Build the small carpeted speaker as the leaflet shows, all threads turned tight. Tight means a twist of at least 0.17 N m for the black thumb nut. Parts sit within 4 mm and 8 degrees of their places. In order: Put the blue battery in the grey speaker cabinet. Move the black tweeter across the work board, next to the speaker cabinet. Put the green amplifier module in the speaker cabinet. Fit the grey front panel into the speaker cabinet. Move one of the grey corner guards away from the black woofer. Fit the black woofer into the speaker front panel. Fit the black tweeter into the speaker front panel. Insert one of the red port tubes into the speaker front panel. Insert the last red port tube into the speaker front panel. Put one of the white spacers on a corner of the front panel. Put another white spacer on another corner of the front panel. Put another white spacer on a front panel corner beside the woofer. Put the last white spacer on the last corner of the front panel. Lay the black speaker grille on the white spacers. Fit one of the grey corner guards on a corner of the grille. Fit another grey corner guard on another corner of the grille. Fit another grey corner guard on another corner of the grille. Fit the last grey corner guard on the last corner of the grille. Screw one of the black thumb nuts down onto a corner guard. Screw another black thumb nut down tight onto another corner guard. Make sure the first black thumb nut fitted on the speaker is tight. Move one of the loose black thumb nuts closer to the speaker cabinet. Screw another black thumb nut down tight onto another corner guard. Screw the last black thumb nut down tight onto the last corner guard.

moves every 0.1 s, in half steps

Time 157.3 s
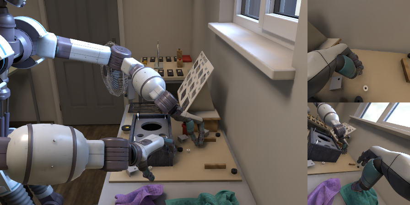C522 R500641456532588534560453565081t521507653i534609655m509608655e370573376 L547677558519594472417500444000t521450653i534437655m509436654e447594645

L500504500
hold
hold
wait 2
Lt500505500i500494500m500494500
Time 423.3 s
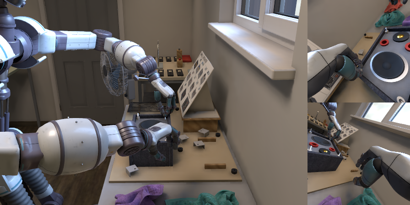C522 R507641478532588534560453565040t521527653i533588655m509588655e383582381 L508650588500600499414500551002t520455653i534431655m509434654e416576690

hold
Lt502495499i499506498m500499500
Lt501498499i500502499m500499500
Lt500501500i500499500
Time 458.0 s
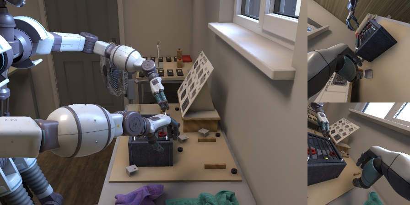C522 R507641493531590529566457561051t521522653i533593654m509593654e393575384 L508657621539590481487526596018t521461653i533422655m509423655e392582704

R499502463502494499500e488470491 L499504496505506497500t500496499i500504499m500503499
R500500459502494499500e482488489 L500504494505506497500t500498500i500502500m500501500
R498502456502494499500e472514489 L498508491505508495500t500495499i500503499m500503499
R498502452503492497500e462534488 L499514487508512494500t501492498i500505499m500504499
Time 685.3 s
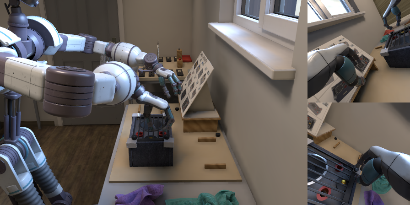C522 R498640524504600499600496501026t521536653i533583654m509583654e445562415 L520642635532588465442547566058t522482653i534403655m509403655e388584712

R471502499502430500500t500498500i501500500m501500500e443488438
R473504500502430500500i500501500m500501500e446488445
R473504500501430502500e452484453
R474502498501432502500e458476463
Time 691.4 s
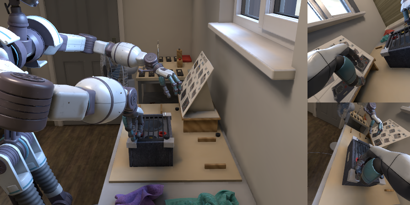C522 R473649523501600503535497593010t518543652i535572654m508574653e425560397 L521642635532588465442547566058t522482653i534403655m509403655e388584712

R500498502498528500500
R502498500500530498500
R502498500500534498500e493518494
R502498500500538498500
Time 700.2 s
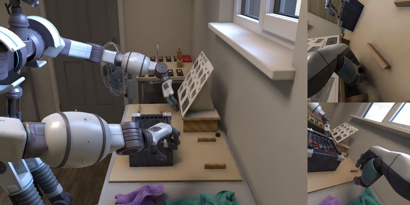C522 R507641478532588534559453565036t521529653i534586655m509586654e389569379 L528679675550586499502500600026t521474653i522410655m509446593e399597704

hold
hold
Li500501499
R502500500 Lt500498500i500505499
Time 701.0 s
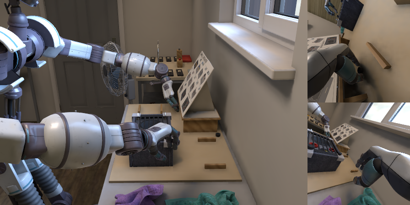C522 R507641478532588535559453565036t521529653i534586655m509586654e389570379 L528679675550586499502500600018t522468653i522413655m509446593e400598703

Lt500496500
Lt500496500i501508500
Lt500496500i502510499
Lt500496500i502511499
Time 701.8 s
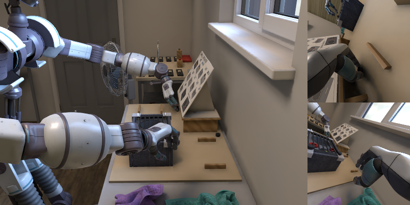C522 R507641478532588535559453565036t521529653i534586655m509586654e389570379 L528679674551586499502500600008t521462654i523420656m509446593e400598703

L501502502t501492497i502512496m500500496
L501500502t501491497i502514496
Lt501491497m500500496
L500498502t502490497i502511497m500500496
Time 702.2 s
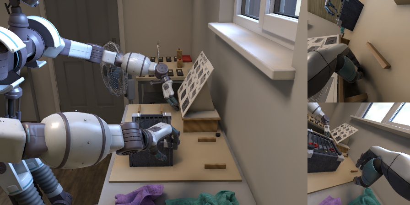C522 R507641478532588535559453565036t521529653i534586655m509586654e389570379 L528679675550586500502499600007t521462653i523423655m509446588e400598704

Lt502493498i501507498m500500496
Lt502496499i501505499m500500496
Lt501495499m500500496
L498496500t501494499m500500498
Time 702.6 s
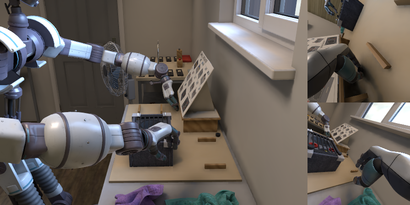C522 R507641478532588535559453565036t521529653i534586655m509586654e389570379 L528679675550586500502499600008t522463653i524423656m509445583e399598704

L482478500
L464456495
L450448471m500500501e455454532
L445454439e458454529
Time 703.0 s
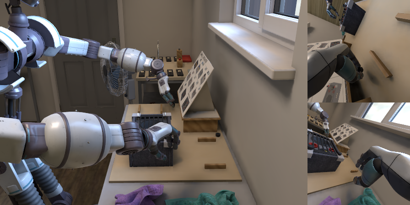C522 R507641478532588535559453565036t521529653i534586655m509586654e389570379 L520670671551586500501499600008t522462653i524423656m509446583e393591708

L448468411
L454478396
L456494388
L459504391t501493498
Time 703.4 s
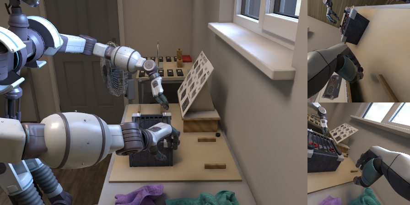C522 R507641478532588535559453565036t521529653i534586655m509586654e389570379 L510667649550586501501498600008t522462653i524423656m509446584e387586711

L467522409498500500500t501494499m500500499
L477540435t502494499e510514492
L490552467e512516493
L498548491
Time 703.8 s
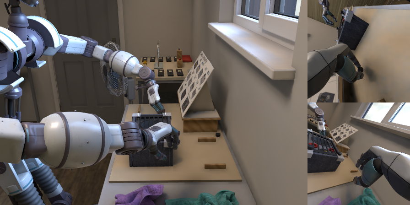C522 R507641478532588535559453565036t521529653i534586655m509586654e389570379 L507675637551586501501499600008t522462653i524423656m509445583e389589710

L498538500
L502512500m500500501
L500502500
hold
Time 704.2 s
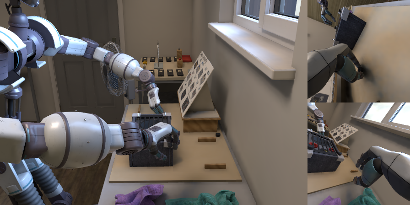C522 R507641478532588535559453565036t521529653i534586655m509586654e389570379 L507679637550586500501499600008t522462653i524423656m509446583e390591710

hold
hold
L500504502
L500508502
hold
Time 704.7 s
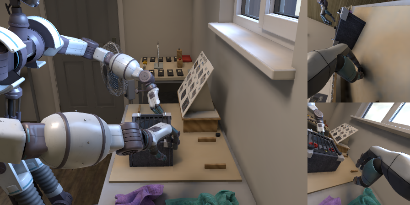C522 R507641478532588535559453565036t521529653i534586655m509586654e389570379 L507679637550586500501499600008t522462653i524423656m509446584e390591709

hold
hold
L500504500
L500506500
hold
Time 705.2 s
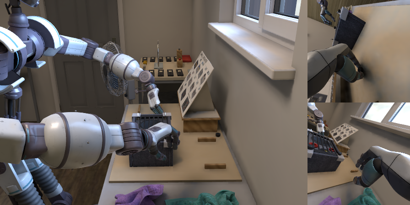C522 R507641478532588535559453565036t521529653i534586655m509586654e389570379 L506680637551586500501499600008t522463653i524423656m509446584e390592709

Lt501492498m500500499
Lt501491498i501507498m500499498
Lt501490498i501508498m500499497
Lt501492498i501506498m500500498
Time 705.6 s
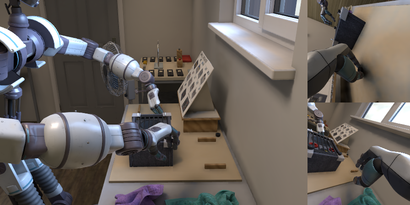C522 R507641478532588535559453565036t521529653i534586655m509586654e389570379 L506680637551586500501499600008t522462653i523423655m509445581e390592709

Lt500498500i500502500m500501501
Lt500501500i500499500
hold
Lt500501500i500498500m500500501
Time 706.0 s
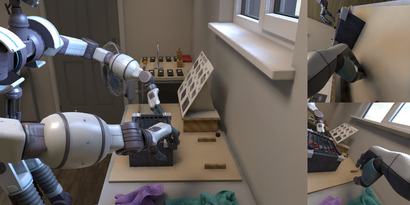C522 R507641478532588535559453565036t521529653i534586655m509586654e389570379 L506680637551586500501499600010t522464654i523423655m509446582e390592709

hold
Lt501503499i500496500
Lt501506499i499490500m500500503
Lt500509499i499487499
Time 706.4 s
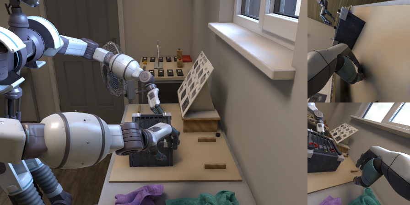C522 R507641478532588535559453565036t521529653i534586655m509586654e389570379 L507680637551586500501499600015t523469653i523420654m509446585e390592709

Lt499505500i498486500
Lt499501500i499489500m500500503
Li499493501m500500507
Lt500496500i500500501
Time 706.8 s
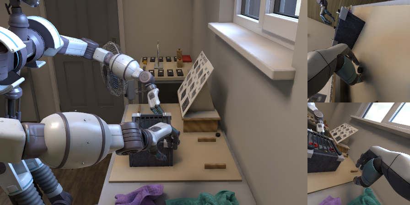C522 R507641478532588535559453565036t521529653i534586655m509586654e389570379 L506680637551586500501499600023t522471653i522409654m509446590e390592709

Lt500493499i501506500m500500502
Lt500490499i501510499m500500496
hold
L500500502t500505501i500501500m500500503
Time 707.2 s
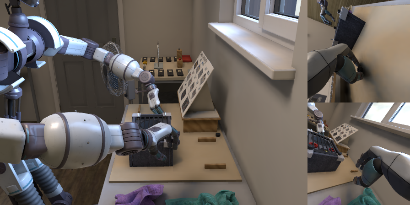C522 R507641478532588535559453565036t521529653i534586655m509586654e389570379 L507680637551586500501499600011t522462652i523416654m509446588e390592709

L491488502m500500503
L483472502i500497501
L479460501m500499502
L478462499
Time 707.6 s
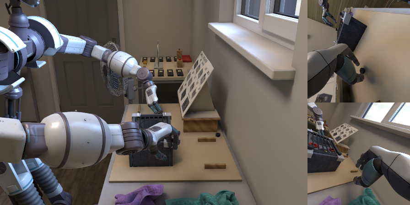C522 R507641478532588535559453565036t521529653i534586655m509586654e389570379 L503674637551586500501499600021t521470653i523413655m509446592e387588711

L484476500
L494490499
R502502500 L500498500
hold
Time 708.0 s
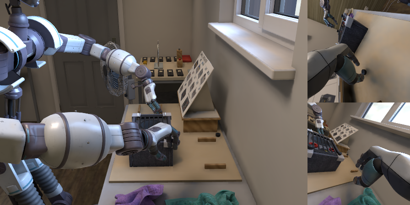C522 R507641478532588535559453565036t521529653i534586655m509586654e389570379 L502672637550586500501499600021t521470653i523413655m509445593e385586712

hold
hold
L500472490500498500500t500501500
L504442476500496498500t500504500i499498500
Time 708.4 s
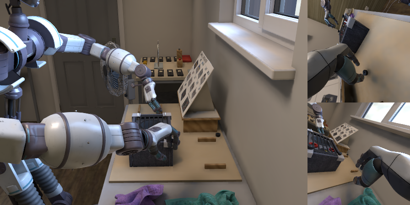C522 R507641478532588535559453565036t521529653i534586655m509586654e389570379 L502668636551586501500499600021t521471653i523413655m509445593e385585712

L506416458501490496500
L504408441501482496500
L504412425501476496500t500501500
L505422413501474496500
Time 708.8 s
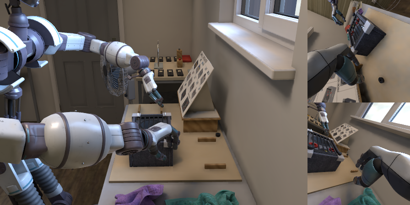C522 R507641478532588535559453565036t521529653i534586655m509586654e389570379 L503649623552585509487498599025t521474653i522411655m509445593e387582713

L510438402501472496500e555520479
L516448393501472494500
L526460387501472494500
L535472385501472494500
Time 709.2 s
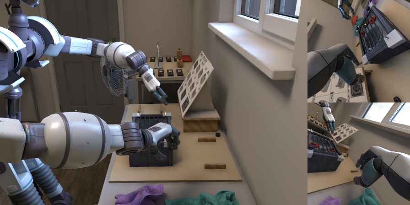C522 R507641478532588535559453565036t521529653i534586655m509586654e389570379 L507639601552583521467497594025t521474653i522411655m509445593e401590706

L546482388501474494500
L556494392501474494500
L568508400501474494500e607564395
L578520408504472493500e598558388
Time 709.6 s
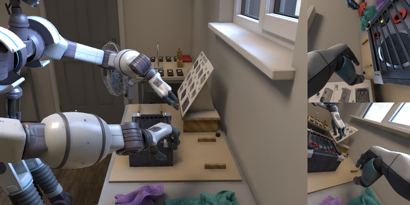C522 R507641478532588535559453565036t521529653i534586655m509586654e389570379 L520639579550581531449498586025t521474653i522411655m509445593e424604686

L589532423504472493500e583554389
L595546439501472494500e567550395
L600560463501472494500e552544406
L601566484504474493500e539538417
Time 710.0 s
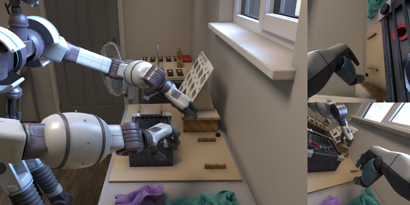C522 R507641478532588535560453565036t521529653i534586655m509586654e389570379 L537647569546579541434499575025t521474653i522411655m509445593e440614664

L600570504503478495500e527530434
L598572518501484494500e519522449
L593572531501492496500
L585568538500496498500
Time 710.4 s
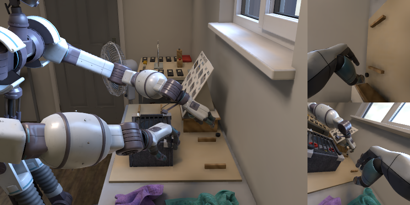C522 R507641478532588535559453565036t521529653i534586655m509586654e389570379 L560662573542577548425500566025t521474653i522411655m509445593e445619652

L567554535
L549540529500500498500
L526524519
L512514511
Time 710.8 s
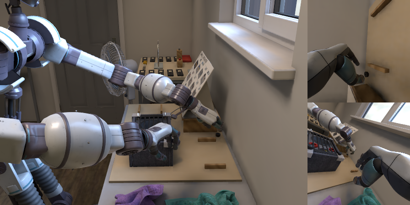C522 R507641478532588535559453565036t521529653i534586655m509586654e389570379 L569669577542577549424500565025t521474653i522411655m509445593e446620648

hold
hold
hold
hold
L503516513497504497500
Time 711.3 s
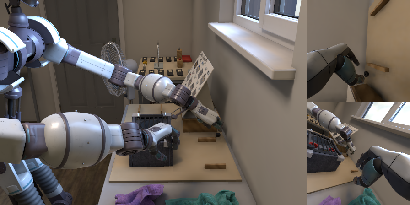C522 R507641478532588535559453565036t521529653i534586655m509586654e389570379 L569669578542576549424500565025t521474653i522411655m509445593e446620648

L504532524495506495500
L511542530497504497500
L518538525
L520534519
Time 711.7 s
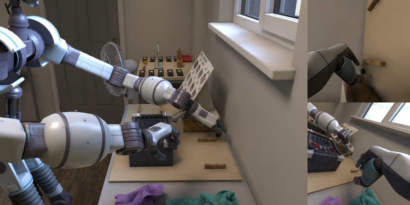C522 R507641478532588535559453565036t521529653i534586655m509586654e389570379 L572676583545576546426504567025t521474653i522411655m509445593e444622650

L515532514
L510518509
hold
hold
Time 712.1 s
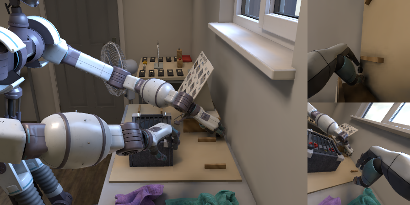C522 R507641478532588535559453565036t521529653i534586655m509586654e389570379 L574680585545577546426504567025t521474653i522411655m509445593e444623649

hold
L498502500500502500500t500498500i500504500
L500502500t500495500i501507500
L500502500t500495500
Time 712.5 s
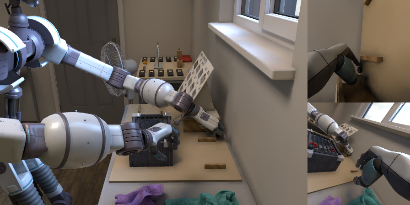C522 R507641478532588535559453565036t521529653i534586655m509586654e389570379 L574680585546577545427504568022t521472653i522414655m509445593e443623649

Lt500495500i501507500
Lt500496500i501506500
Lt500496500i501506500
Lt500496500i501506500
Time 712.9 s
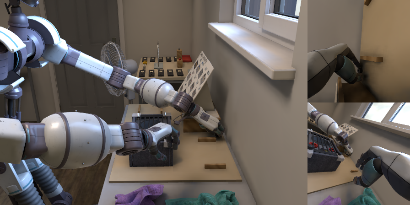C522 R507641478532588535559453565036t521529653i534586655m509586654e389570379 L574680585546577545427504568012t522467653i524422655m509445593e443623649

Lt500496500i501506500
Lt500495500i501506500
Lt500498500i500502500
L500496500t500497499i500504498m500501499
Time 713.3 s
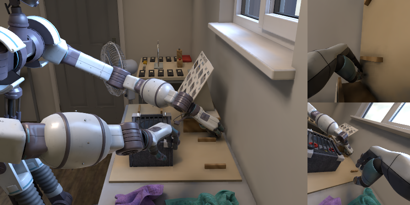C522 R507641478532588535559453565036t521529653i534586655m509586654e389570379 L574680585546577545427504568007t522464654i524427656m509445593e443623649

L497472497t500495498i500506497m500501496e506484510
L495442495500498500500i501506498
L495420495500494500500t501492499i501507499m500500496
L495418495500488502500t501491499m500500496
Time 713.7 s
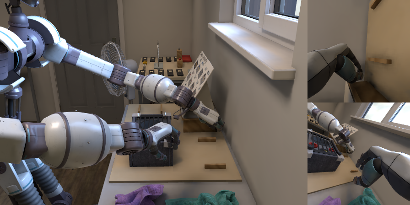C522 R507641478532588535559453565036t521529653i534586655m509586654e389570379 L573670584545576546426504567006t521463653i524428655m509446589e445619651

L498414491500484500500i501508498m500500496
L497406487500480500500t501491498i501509497m500500496e527470484
L493398480502472500500i501510497m500500496e536466472
L489390470502468500500t502490497i502510497m500500496e542466457
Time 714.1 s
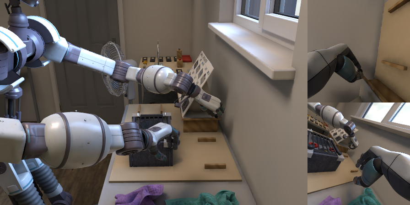C522 R507641478532588535559453565036t521529653i534586655m509586654e389570379 L572650582538577552417504555005t521463654i524428655m509446584e450614649

L479400452500466500500m500500496e544474441
L471418441500464500500e541478428
L464470431502466500500m500499498e533496417
L464520429502466500500e522514413
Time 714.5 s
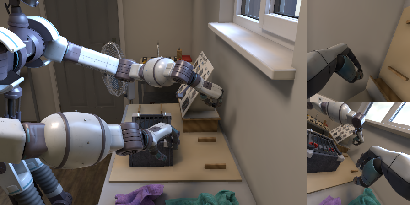C522 R507641478532588535559453565036t521529653i534586655m509586654e389570379 L565634571524577559406504533005t521462653i525428655m509446580e457610635

L470572439501466502500e512534412
L481598452502466500500e501542414
L487616468502466500500e493544420
L491618477502470499500e489542427
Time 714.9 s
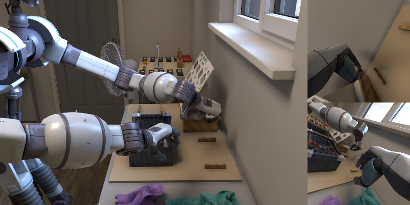C522 R507641478532588535559453565036t521529653i534586655m509586654e389570379 L560653561508577564400503509005t521462653i525428655m509445579e458618618

L495618486500476500500e486540439
L498610493500484500500e483534451
L499588498500492498500e485526468
L500562498500498498500
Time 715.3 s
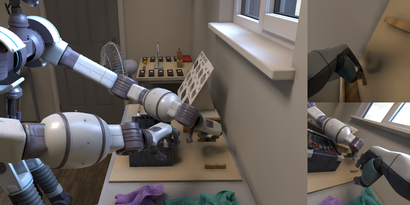C522 R507641478532588535559453565036t521529653i534586655m509586654e389570379 L559675559500576565400503496005t521462653i525428655m509445579e455624607

L498538501
L500514500
hold
L500502500
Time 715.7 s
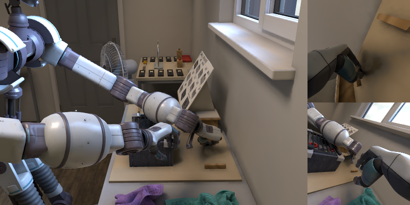C522 R507641478532588535559453565036t521529653i534586655m509586654e389570379 L559680559500576565400503496005t521462653i525428655m509445579e454626606

hold
hold
L500504500
L500508500
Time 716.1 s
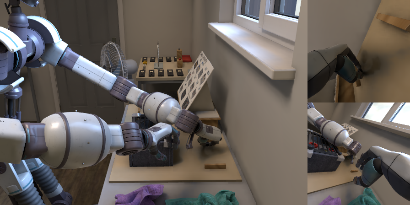C522 R507641478532588535559453565036t521529653i534586655m509586654e389570379 L559681559500576565400503496005t521462653i525428655m509445579e454626606

hold
hold
hold
Lt501495499i500505499
Lt500501500i501500500
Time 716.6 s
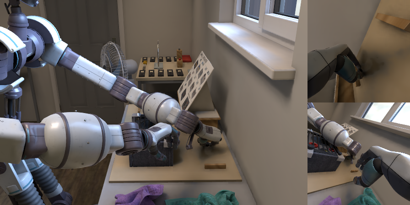C522 R507641478532588535559453565036t521529653i534586655m509586654e389570379 L559681559500576565400503496006t521463653i524428655m509445579e454626606

Li500499500
hold
Lt500501500i500499500
Li500498500
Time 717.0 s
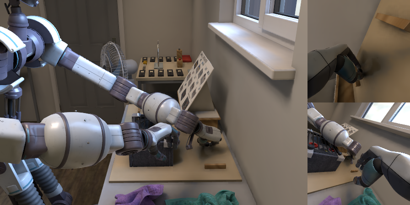C522 R507641478532588535559453565036t521529653i534586655m509586654e389570379 L559681559500576565400504496008t521465653i524427655m509445579e454627606

Lt500505500i499494500m500500501
Lt500508499i498486499m500501506
Lt501509500i498481499m500501505
Lt501508500i498487499m500503506
